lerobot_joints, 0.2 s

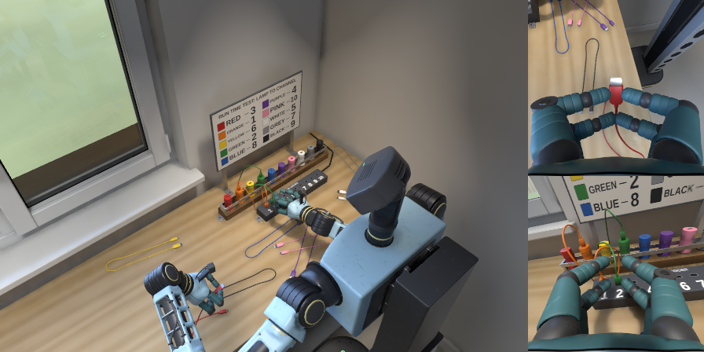R joints -7 9 -29 115 -46 -39 149, 537 -105 100, 98 3 -19, 0 -99 -16, 15, tips 18 -16 131, 19 15 131, -19 15 131, -19 -15 131. L joints -22 65 32 117 111 -103 11, 319 320 170, -13 -59 -79, -98 22 -1, 10, tips 19 13 108, 19 -13 108, -19 -7 109, -19 7 109. Torso joints 677. Base. Camera -286 624 1294, 56 -44 -70, -64 -77 -2
{"right_j1.pos": -7.2, "right_j2.pos": 9.1, "right_j3.pos": -28.9, "right_j4.pos": 115.4, "right_j5.pos": -46.3, "right_j6.pos": -38.7, "right_j7.pos": 149.0, "right_grip.pos": 13, "right_thumb_x.pos": 18.2, "right_thumb_y.pos": -15.6, "right_thumb_z.pos": 131.1, "right_index_x.pos": 18.6, "right_index_y.pos": 15.2, "right_index_z.pos": 131.0, "right_middle_x.pos": -18.6, "right_middle_y.pos": 15.3, "right_middle_z.pos": 131.0, "right_ring_x.pos": -18.6, "right_ring_y.pos": -15.4, "right_ring_z.pos": 130.7, "left_j1.pos": -21.7, "left_j2.pos": 65.3, "left_j3.pos": 32.0, "left_j4.pos": 117.5, "left_j5.pos": 111.2, "left_j6.pos": -103.0, "left_j7.pos": 11.1, "left_grip.pos": 9, "left_thumb_x.pos": 18.6, "left_thumb_y.pos": 13.2, "left_thumb_z.pos": 108.0, "left_index_x.pos": 18.6, "left_index_y.pos": -13.3, "left_index_z.pos": 108.1, "left_middle_x.pos": -18.6, "left_middle_y.pos": -6.6, "left_middle_z.pos": 108.7, "left_ring_x.pos": -18.6, "left_ring_y.pos": 6.5, "left_ring_z.pos": 108.5, "t1.pos": 677.5, "forward.pos": 0.0, "left.pos": 0.0, "turn_left.pos": 0.0}

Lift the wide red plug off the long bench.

{"right_j1.pos": -4.9, "right_j2.pos": 17.7, "right_j3.pos": -29.4, "right_j4.pos": 125.7, "right_j5.pos": -27.2, "right_j6.pos": -50.5, "right_j7.pos": 136.0, "right_grip.pos": 19, "right_thumb_x.pos": 18.2, "right_thumb_y.pos": -19.0, "right_thumb_z.pos": 131.1, "right_index_x.pos": 18.6, "right_index_y.pos": 18.8, "right_index_z.pos": 131.0, "right_middle_x.pos": -18.6, "right_middle_y.pos": 18.1, "right_middle_z.pos": 131.0, "right_ring_x.pos": -18.6, "right_ring_y.pos": -18.1, "right_ring_z.pos": 130.7, "left_j1.pos": -15.2, "left_j2.pos": 68.9, "left_j3.pos": 34.5, "left_j4.pos": 108.6, "left_j5.pos": 132.3, "left_j6.pos": -107.0, "left_j7.pos": 15.8, "left_grip.pos": 0, "left_thumb_x.pos": 18.6, "left_thumb_y.pos": 12.0, "left_thumb_z.pos": 107.6, "left_index_x.pos": 18.6, "left_index_y.pos": -10.9, "left_index_z.pos": 106.5, "left_middle_x.pos": -18.6, "left_middle_y.pos": -2.5, "left_middle_z.pos": 106.2, "left_ring_x.pos": -18.6, "left_ring_y.pos": 2.9, "left_ring_z.pos": 106.2, "t1.pos": 677.2, "forward.pos": 0.1, "left.pos": 0.1, "turn_left.pos": 0.0}
